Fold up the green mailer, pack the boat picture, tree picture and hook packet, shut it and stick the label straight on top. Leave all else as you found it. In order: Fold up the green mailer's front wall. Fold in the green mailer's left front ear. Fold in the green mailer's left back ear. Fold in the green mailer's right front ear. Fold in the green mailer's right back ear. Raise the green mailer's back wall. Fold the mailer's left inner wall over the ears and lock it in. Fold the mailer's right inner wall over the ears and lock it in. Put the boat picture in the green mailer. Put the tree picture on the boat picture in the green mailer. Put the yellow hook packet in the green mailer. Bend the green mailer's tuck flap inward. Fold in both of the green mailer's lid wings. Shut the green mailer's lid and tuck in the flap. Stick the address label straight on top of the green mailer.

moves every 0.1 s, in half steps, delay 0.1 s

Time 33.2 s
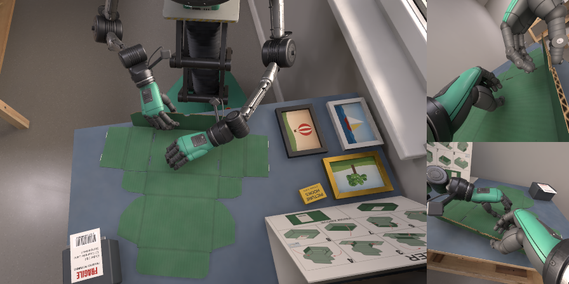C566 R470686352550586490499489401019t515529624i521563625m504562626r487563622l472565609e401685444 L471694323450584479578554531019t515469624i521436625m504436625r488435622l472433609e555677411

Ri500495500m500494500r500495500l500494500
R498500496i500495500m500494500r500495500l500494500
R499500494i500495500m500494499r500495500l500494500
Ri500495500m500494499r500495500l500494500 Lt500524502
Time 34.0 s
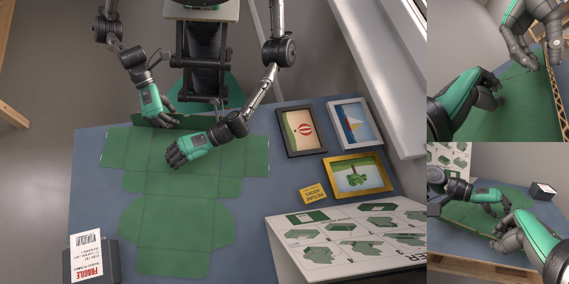C566 R470686351550586490499489401010t515527625i521552626m504551625r487551622l472553610e401685444 L471694323450584479578554531019t515469624i521436625m504436625r488435622l472433609e555677411

R500504496t505541479i498482489m501490494
R500510496t505537478i498481489m501490494r501493497 L506514501t500529501i500496500m500496500r500496500l500496500
R500516498t505537479i498478488m501488494r502492496l500498500 L514478501t500536499i500490500m500490500r500490500l500490500
R500520500r502492496 L524440500t500543497i500486500m500486500r500488500l500486500
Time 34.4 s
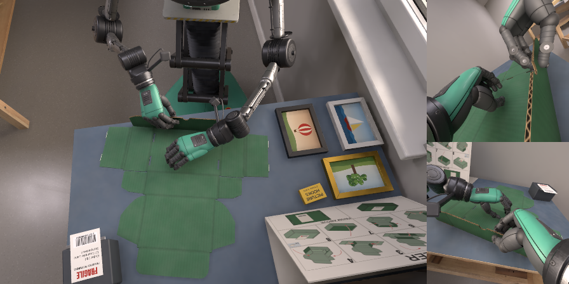C566 R470686351550586490499489401000t516538622i521550624m504550624r487549622l473550610e401685444 L471694323450584480578554531020t515470624i521435625m504435625r488434622l472432609e555677411

R500522500t504535480i498477488 L543420508t499536495r500489500
Rr501494497 L561418516t500501499
L576430526t500480502
Rt504537478i498479488 L581436530t501477503
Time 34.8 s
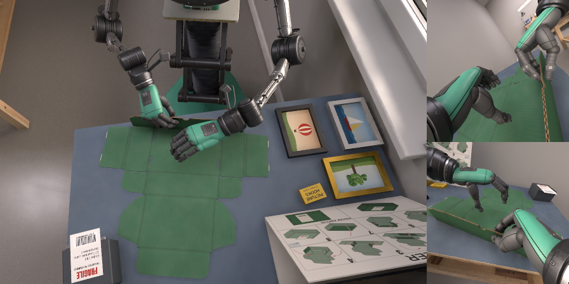C566 R469687351550586489499488401000t517538622i521549624m507549624r488548621l473549610e401685444 L481679326451585480579553532070t515506623i521421625m504421625r488421622l472419609e563675411

L583446537500502502500t501485501
L580454542499504506500t500493500
L577470554497508510500
L572484568497512514500
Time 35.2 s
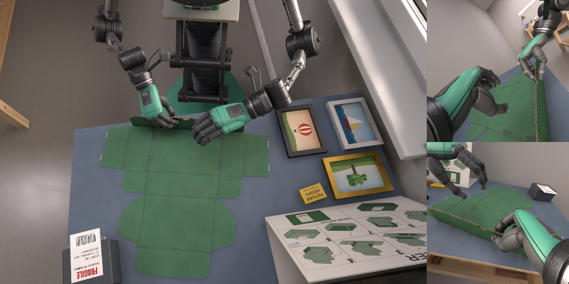C566 R469687351550586489499488401000t518538622i521549624m508549624r488548621l473549610e401685444 L497668335449583480578555530051t515487624i521421625m504421625r488420622l472418609e575673417

L571498578496514516500
L568508579496514518500
L554528564496512516500
L536550544497508510500
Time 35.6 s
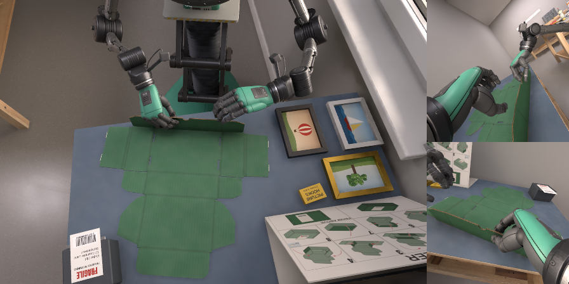C566 R469687351550586489499488401000t518538622i521549624m508549624r488548621l473549610e401685444 L508667348440578481574563523050t515486624i521421625m504421625r488420622l472418609e585676432

L518572522
L507580507
L500556498502502500500
L498524498
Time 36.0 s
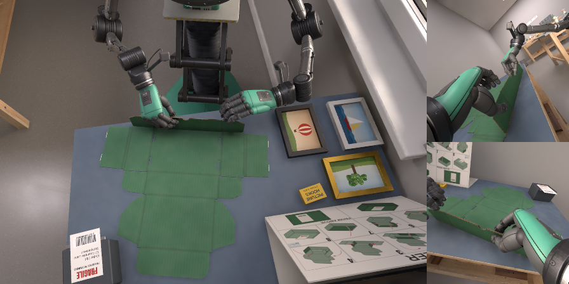C566 R469687351550586489499488401000t518538622i521549624m508549624r488548621l473549610e401685444 L513681354435574482572567519050t515486624i521421625m504421625r488420622l472418609e584680443

L500504498
hold
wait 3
L501500494
hold
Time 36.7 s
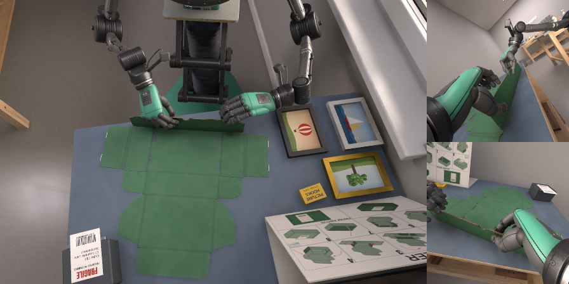C566 R469687351550586489499488401000t518538622i521549624m508549624r488548621l473549610e401685444 L513682354435574483572567519050t515486624i521421625m504421625r488420622l472418609e583680443

hold
L500502498
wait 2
L504502478
L506502458500502500500
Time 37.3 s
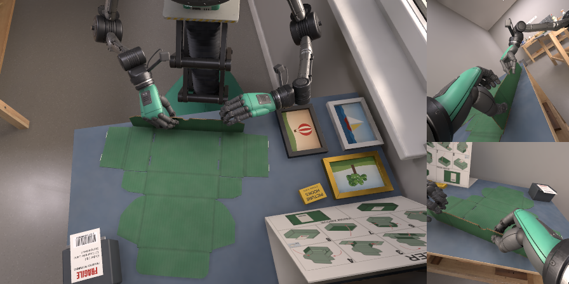C566 R469687351550586489499488401000t518538622i521549624m508549624r488548621l473549610e401685444 L513682354435574483572567519050t515486624i521421625m504421625r488420622l472418609e583680442

L503500446500504500500
L495500447500506500500
L485498450500508500500
L477498451500508500500
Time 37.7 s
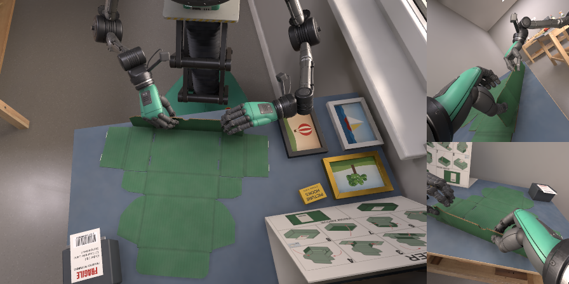C566 R469687351550586489499488401000t518538622i521549624m508549624r488548621l473549610e401685444 L513682345435574485572567517050t516486624i521421625m504421625r488420622l472418609e580680433

L466498456500508500500
L461500464500508500500
L454500475500508500500t498499500
L451498483500508500500
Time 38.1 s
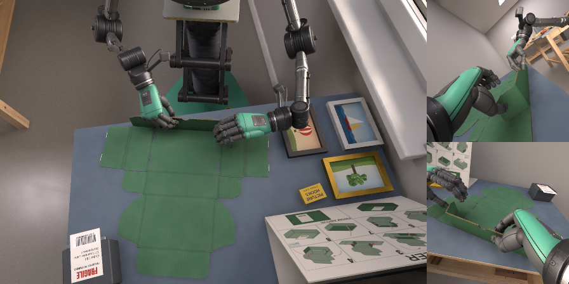C566 R469687351550586489499488401000t518538622i521549624m508549624r488548621l473549610e401685444 L509681338434574488573567513051t516487624i521421625m504421625r488420622l472418609e574678423

L448498493500508498500
L448496501500508496500
L450498513501508494500t499498500
L454496521501508494500
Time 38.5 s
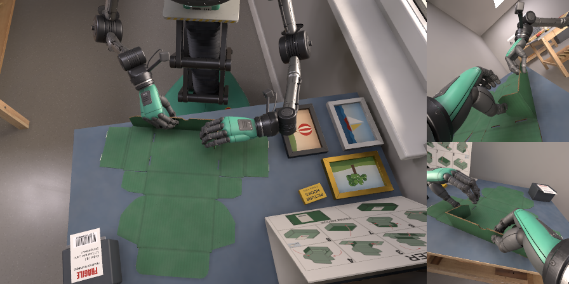C566 R469687351550586489499488401000t518538622i521549624m508549624r488548621l473549610e401685444 L498681336435575493575566509051t514487624i521421625m504421625r488420622l472418609e569677417

L459498528501508494500
L465498531501506494500t501498500
L477500526500504496500
L488502517500504498500t502498500
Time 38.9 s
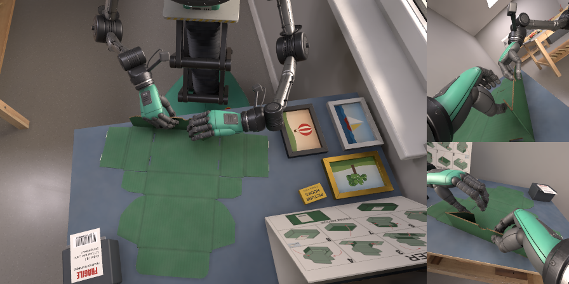C566 R469687351550586489499488401000t518538622i521549624m508549624r488548621l473549610e401685444 L490680341438578496578562505050t513486624i521421625m504421625r488420622l472418609e567677417

hold
hold
Lt502499500
hold
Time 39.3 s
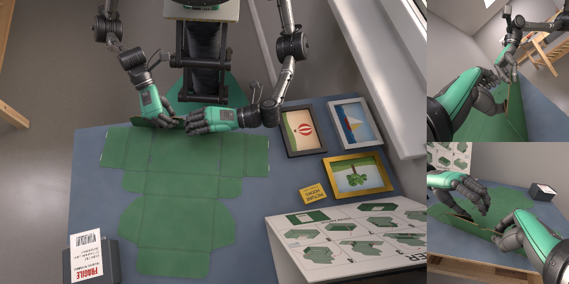C566 R469687351550586489499488401000t518538622i521549624m508549624r488548621l473549610e401685444 L488681344439579497579561503049t514485624i521421625m504421625r488420622l472418609e568678418

hold
hold
L512478483500496500500t501494500i500505500m500505500r500506500l500505500
L526456466500492500500t500489500i500511500m500511500r500511500l500511500
L541442456502482498500t500489500i500512500m500512500r500512500l500511500
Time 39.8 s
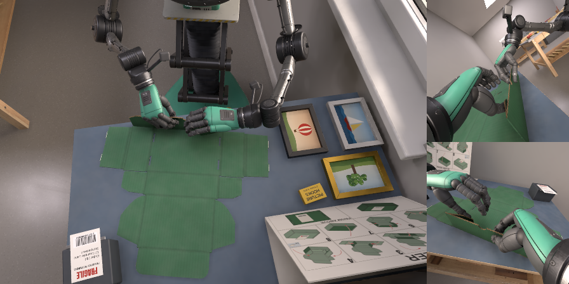C566 R469687351550586489499488401000t518538622i521549624m508549624r488548622l473549610e401685444 L489679343439579497579562504047t515484624i521422625m504422625r488421622l472420609e568678417

L547448455503472494500t500495499i499502500m500501500r500505500l500505500
L555462449503464490500t502481495i499509498m500504498r500503500l500503500
L562476444505464486500t500501500i500501500m500502500
L566488442505464486500t500498500i500502500m500502500
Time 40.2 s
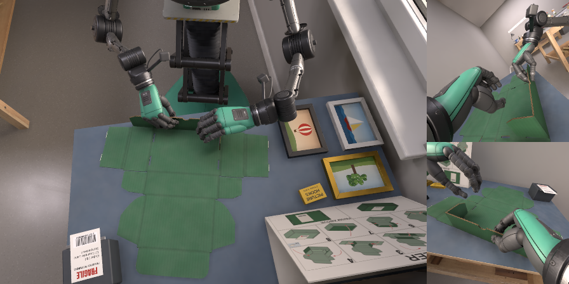C566 R469687351550586489499488401000t518538622i521549624m508549624r488548622l473549610e401685444 L498669334443581487579559518025t516471623i521432625m504430625r488432622l472430609e573673415

L566492440505466486500t501486495i500509498m500506499
L562500440503470490500t500499500i500501500m500501500
L557510435500476496500t501490497i500506499m500504499
L549530431495486506500t499512504i500494502m500498501
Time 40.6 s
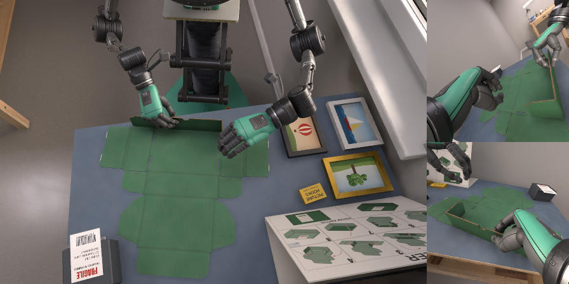C566 R469687351550586489499488401000t518538622i521549624m508549624r488548622l473549610e401685444 L511667322454586478577551538008t516460621i521440624m504436624r488433622l472431609e577669413

R502514500 L544546424493494513500t499510503m500498501
R502484496 L540560422488500519500
R503446492 L536564423488502521500
R501412488 L522568442488502517500
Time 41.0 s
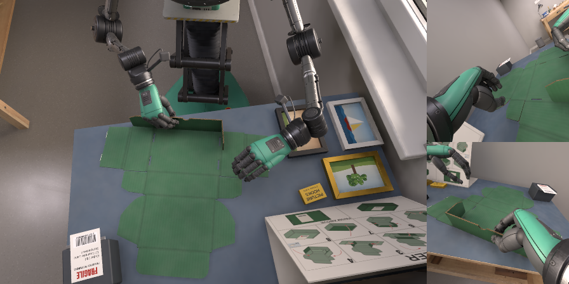C566 R469686351550586490499489401000t518538622i521549624m508549624r488548622l473549610e401685444 L521674307449581472570559540022t515471624i521434625m504434625r488433622l472431609e572668409

R499406490 L510568463493502511500
R499438494 L498570484
R500474498 L492566495
L494546499
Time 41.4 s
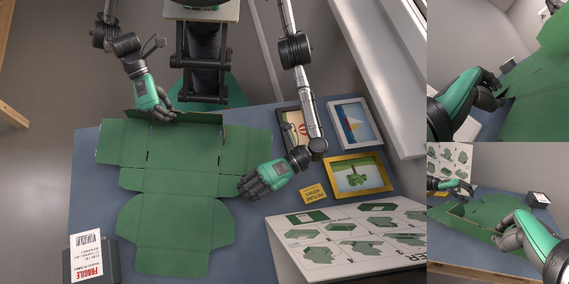C566 R470670348550586490499489401000t518538622i521550624m508549624r488547621l473549610e403681434 L523687298441574469565567536024t515472624i521434625m504434625r488433622l472431609e563665402

L498518500
hold
hold
hold
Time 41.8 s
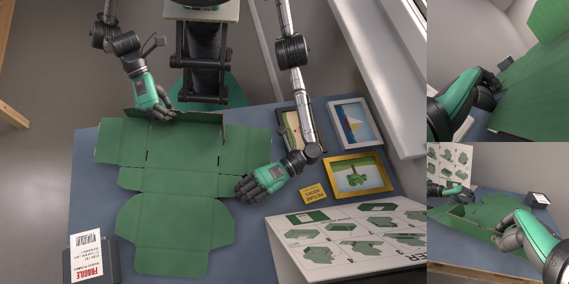C566 R470670348550586490499489401000t518538622i521550624m508549624r488547621l473549610e403681433 L523693298441574468565567536024t515472624i521434626m504434625r488433622l472431609e561665401

hold
hold
R498500502r501496498 L500500504
hold
L502500502
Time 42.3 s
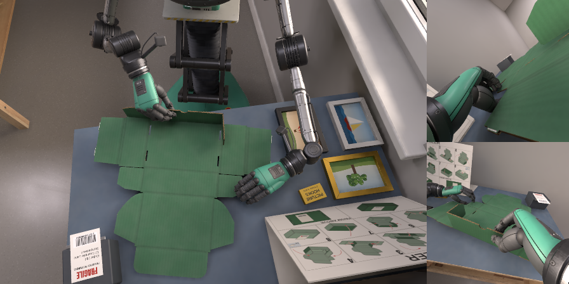C566 R469670349550586490499489401000t518538622i521550624m508549624r488547621l473549610e403681433 L523693298441575468565567536024t515472624i521434626m504434625r488433622l472431609e562665401

hold
hold
hold
L486500499
L472500497
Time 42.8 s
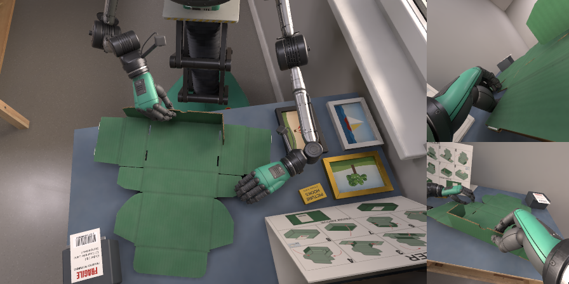C566 R469670349550586490499489401000t518538622i521550624m508549624r488547621l473549610e403681433 L523693298441575468565567536024t515472624i521434626m504434625r488433622l472431609e562666401

L462500498
R500504502 L466500499
R499532506 L478500500
R501562512 L492500499
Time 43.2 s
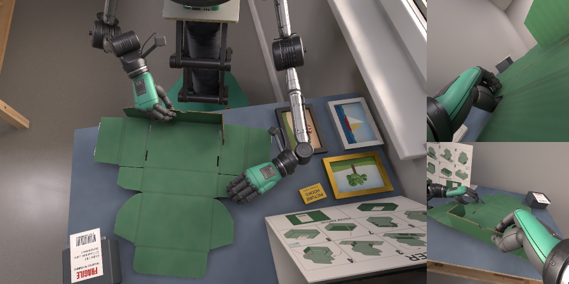C566 R469671349550586490499489401000t518538622i521550624m508549624r488547621l473549610e403681434 L516693297441575469565567536024t515472624i521434626m504434625r488433622l472431609e559666401

R501576514
R501570512 L498498500t500501500
R499558506r500497498 L486484497503500492500
R500546502 L475470493507500487500
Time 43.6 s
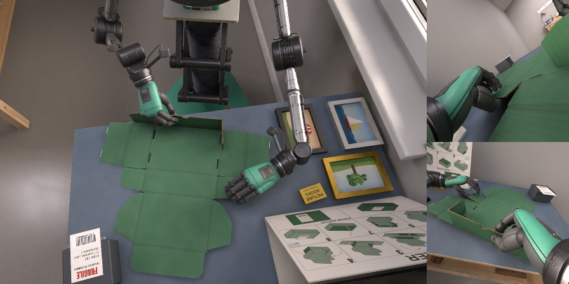C566 R469685351550586490499489401000t518538622i521550624m508549624r488547621l473549610e402684442 L516693297441575469566566536024t515473624i521434626m504434625r488433622l472431609e559667401

R500526500 L466458495508500485500
L466460499507500487500e509488493
L460466498505500488500e505488492
L456472498505500490500t501498500e499490490
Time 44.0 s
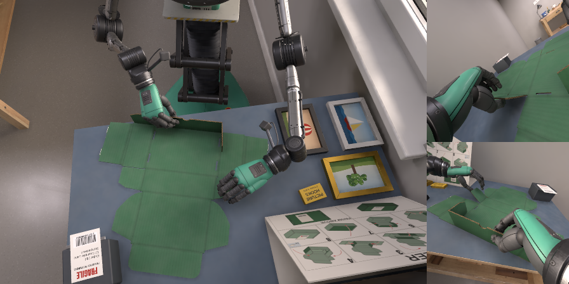C566 R469687351550586489499488401000t519538622i521550624m508549624r488547620l473549610e401685445 L510685297450582472572557539026t514475625i521434626m504434625r488433622l472431609e560665400

R500520500 L450480499505500492500
L448488499505502492500t501497499
L446498499505500490500
L448506499505500490500t501497499
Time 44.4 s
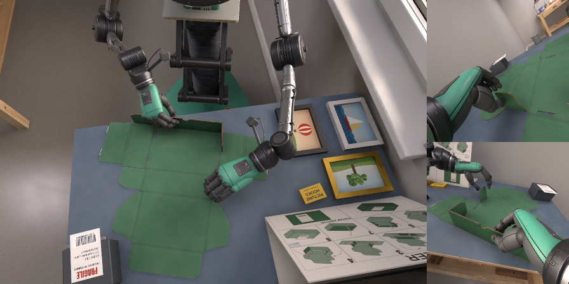C566 R469687351550586489499488401000t519539622i521550624m508549624r488547620l473549610e401685445 L500682297455586475575552541025t515474624i521434626m504434625r488433622l472431609e558663398

L450514501505500490500
L454522501505500490500
L458532500505500492500
L464536500505500494500t500498500
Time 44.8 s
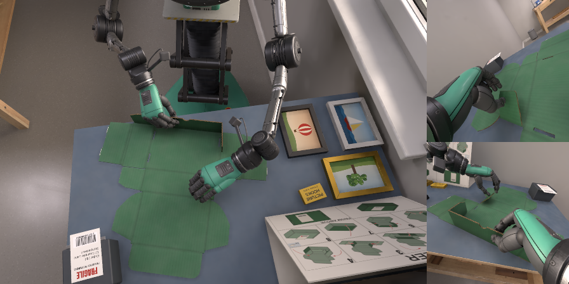C566 R469687351550586489499488401000t519539622i521550624m508549624r488547620l473549610e401685445 L492685298460589478578546542024t515473624i521434626m504434625r488433622l472431609e553661396

L476530500502500496500
L486520499
L496512498500500498500
Lt500501501
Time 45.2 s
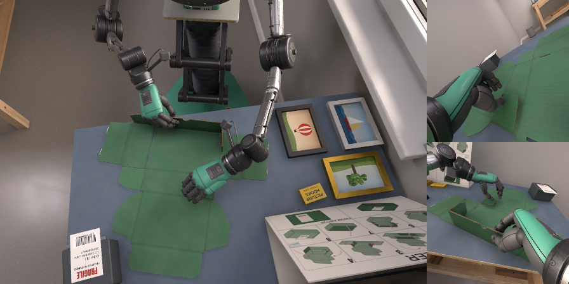C566 R469687351550586489499488401000t519539622i521550624m508549624r488547620l473549610e401685445 L486690298463590479579543543022t515471624i521434626m504434625r488433622l472431609e549661395

L500502498
hold
Lt500502500
hold
Lt500502500
L500502496t500502500
Lt500502500
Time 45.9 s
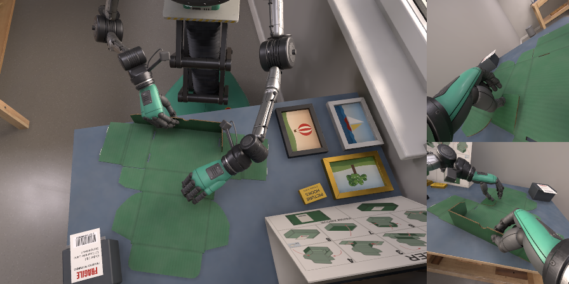C566 R469687351550586489499488401000t519539622i521550624m508549624r488547620l473549610e401685445 L486691298463591480580542543023t515472624i521434626m504434625r488433622l472431609e549661395

L498502496
hold
hold
hold
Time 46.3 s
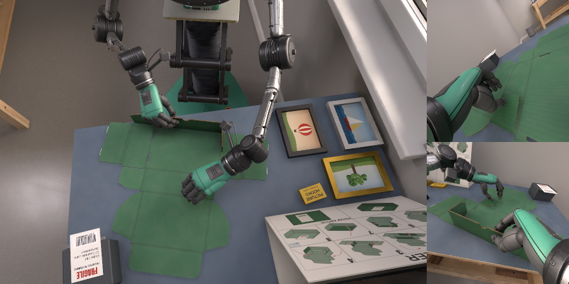C566 R469687351550586489499488401000t519539622i521550624m508549624r488547620l473549610e401685445 L487691298463591480580542543025t515473624i521434626m504434625r488433622l472431609e549661395

L502476496500504500500
L508448497500510502500
L522426498500512504500
L538424504497510506500t500503500i500497500m500497500r500497500l500497500
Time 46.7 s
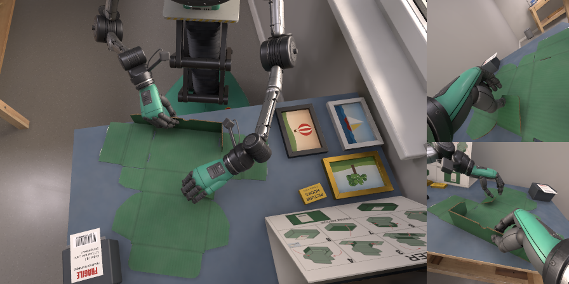C566 R469687351550586489499488401000t519539622i521550624m508549624r488547620l473549610e401685445 L487684298462590481581543540025t515474624i521434626m504434625r488433622l472431609e549659394

L553428511497508508500t500508500i500491500m500491500r500491500l500492500
L564440519497510512500t500513500i500486500m500486500r500488500l501488500
L576462526497512514500t500512500i500487500m500487500r500488500l500488500
L585480533497514514500
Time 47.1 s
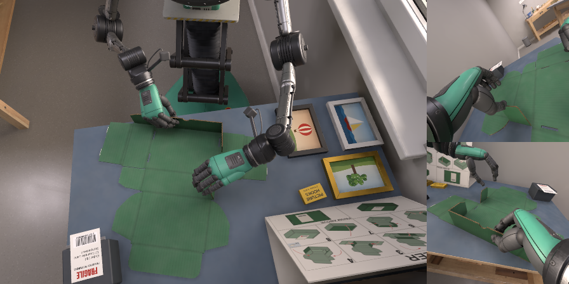C566 R469687351550586489499488401000t519539622i521550624m508549624r488547620l473549610e401685445 L498670301455587481581549533046t515483624i521423626m504423625r488423622l473421610e557658394

L588492539497516514500i500497500m500497500
L590492541498516516500e551510527
L590494541498518516500
L592494542496518516500
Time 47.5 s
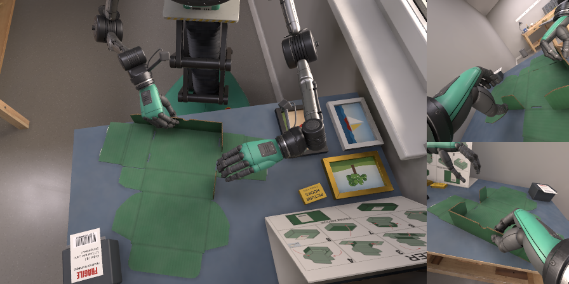C566 R469687351550586489499488401000t519539622i521550624m508549624r488547620l473549610e401685445 L515667310445582484578557524056t515488624i521418626m504418625r488418622l472416610e567661400

L590494541496516516500
L590494541499516514500
L586498541499516514500
R500514500 L580506540499514514500
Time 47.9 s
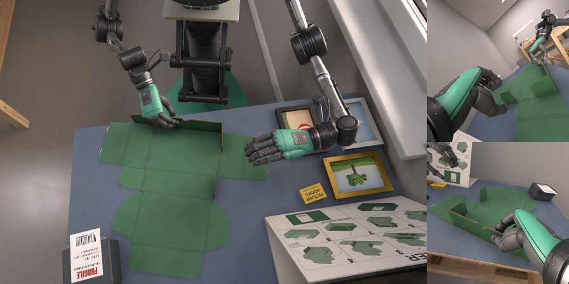C566 R469687351550586489499488401000t519539622i521550624m508549624r488547620l473549610e401685445 L531666317437576488575565515056t515488624i521418626m504418625r488418622l472416610e574661404

R500482496 L563522535499512510500
R499446492 L547540529499508506500
R499412486r501496498 L528560525500506504500
R497408490 L516572524
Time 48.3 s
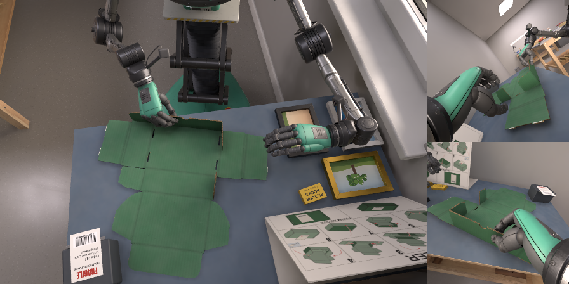C566 R469681350550586490499489401000t518538622i521550624m508549624r488547621l473549610e402684442 L545670325430571492571570507056t515488624i521418626m504418625r488418622l472416610e579662407

R499438494 L508578523
R500474498 L504576519
L501552512
hold
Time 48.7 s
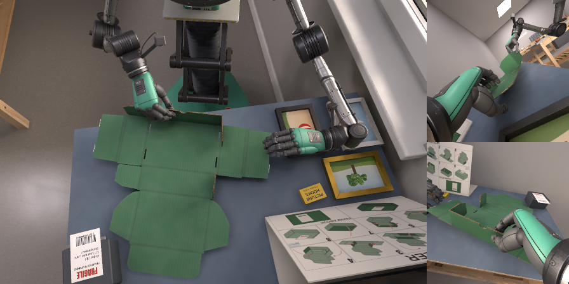C566 R469670349550586490499489401000t518538622i521550624m508549624r488546620l473549610e403681434 L546685329429571493570571507056t515488624i521418626m504418625r488418622l472416610e578666410

hold
hold
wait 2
L500498502
hold
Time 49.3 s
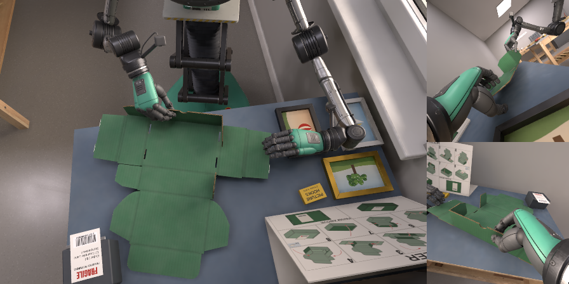C566 R469670349550586490499489401000t518538622i521550624m508549624r488546620l473549610e403681434 L546686329430571493570571507056t515488624i521418626m504418625r488418622l472416610e578666411

hold
hold
L478500504
L455498507e498518518
L439500510
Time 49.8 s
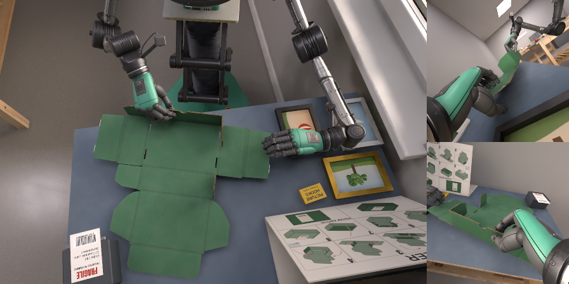C566 R469670349550586490499489401000t518538622i521550624m508549624r488546620l473549610e403681434 L545686330430571493570571507056t515488624i521418626m504418625r488418622l472416610e578667411

R498504502 L445500508
R499532506 L463500504
R501562510 L486498503
R503576512
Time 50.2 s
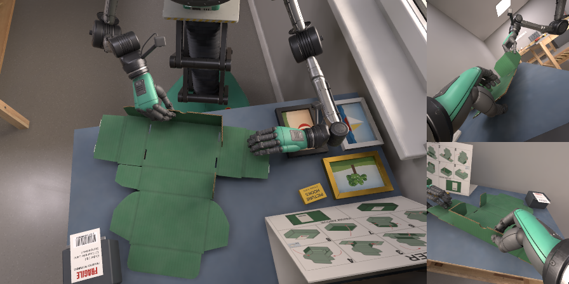C566 R469672349550586490499489401000t518538622i521550624m508549624r488546620l473549610e403682435 L535686331430571494571570507056t515488624i521418626m504418625r488418622l472416610e576671415

R501570512 L498496502
R501558508 L488474501
R500544502 L474452501
R500526500 L468436503
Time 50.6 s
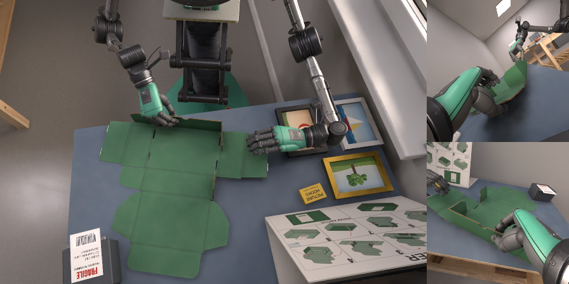C566 R469686351550586490499489401000t518538622i521550624m508549624r488546621l473549610e402685444 L533684331430571493570571507057t515489624i521418626m504418625r488418622l472416610e576671415

L464436502
L460440500
L452446501t501498500
L447452503t501497500
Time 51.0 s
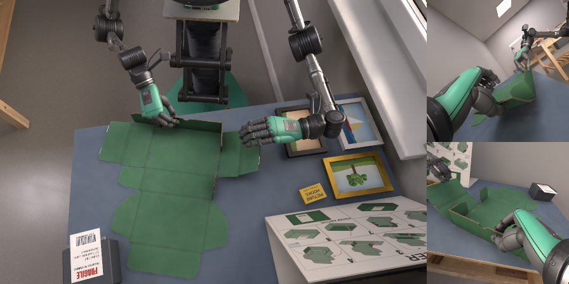C566 R469687351550586489499488401000t519538622i521550624m508549624r488546620l473549610e402685445 L526672333430571493571570506058t515490624i521418626m504418625r488418622l472416610e576671415

L443456504
L437464504
L433470503t500497500e488504495
L431480505
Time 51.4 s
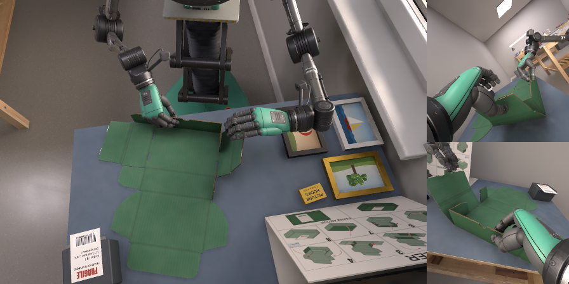C566 R469687351550586489499488401000t519539622i521550624m508549624r488546620l473549610e402685445 L517664334430571493571570506057t515490624i521418626m504418625r488418622l472416610e574672414

L433484505
L443490502
L458496502
L478500500
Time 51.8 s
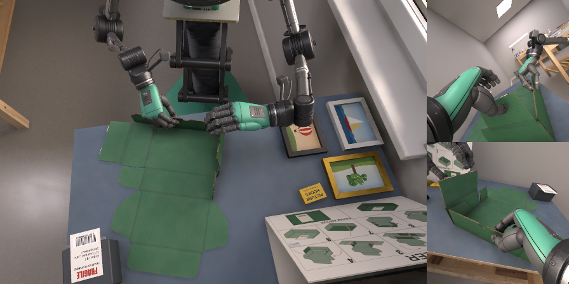C566 R469687351550586489499488401000t519539622i521550624m508549624r488546620l473549610e402685445 L502660335430571494571570506056t515489624i521418626m504418625r488418622l472416610e570673412

Lt500498500
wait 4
L498502496
hold
L496502496
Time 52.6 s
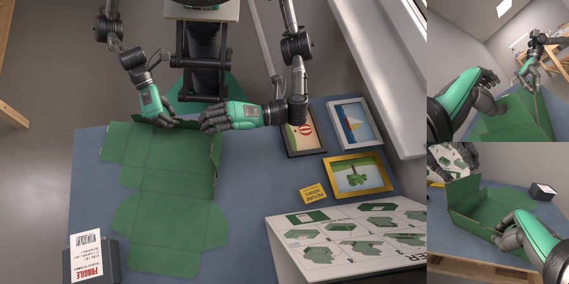C566 R469687351550586489499488401000t519539622i521550624m508549624r488546620l473549610e402685445 L499660335430571493571571506056t515488624i521418626m504418625r488418622l472416610e569673412

hold
hold
hold
L500476504503486494500t500494500i500505500m500506500r500506500l500504500
